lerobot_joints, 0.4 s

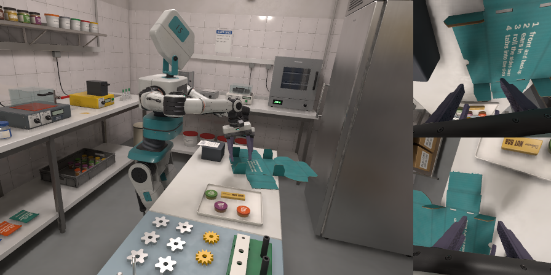R joints 101 52 -101 103 -93 75 129, 523 -247 95, 24 5 -97, -95 -20 -24, 76. L joints 67 1 -65 70 -107 70 162, 520 -169 63, 7 -59 -81, 98 21 -7, 90. Torso joints 383. Base. Camera 534 -1377 566, -15 93 -33, 98 19 7
{"right_j1.pos": 101.3, "right_j2.pos": 52.4, "right_j3.pos": -101.4, "right_j4.pos": 102.6, "right_j5.pos": -92.7, "right_j6.pos": 75.1, "right_j7.pos": 128.9, "right_grip.pos": 60, "left_j1.pos": 66.9, "left_j2.pos": 1.0, "left_j3.pos": -64.7, "left_j4.pos": 69.6, "left_j5.pos": -106.6, "left_j6.pos": 69.6, "left_j7.pos": 162.1, "left_grip.pos": 70, "t1.pos": 383.2, "forward.pos": 0.0, "left.pos": 0.0, "turn_left.pos": 0.0}

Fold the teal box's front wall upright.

{"right_j1.pos": 98.4, "right_j2.pos": 51.7, "right_j3.pos": -104.4, "right_j4.pos": 102.2, "right_j5.pos": -95.7, "right_j6.pos": 70.3, "right_j7.pos": 129.9, "right_grip.pos": 60, "left_j1.pos": 63.4, "left_j2.pos": 1.1, "left_j3.pos": -66.4, "left_j4.pos": 68.4, "left_j5.pos": -108.1, "left_j6.pos": 66.2, "left_j7.pos": 160.2, "left_grip.pos": 70, "t1.pos": 384.6, "forward.pos": 0.0, "left.pos": 0.0, "turn_left.pos": 0.0}
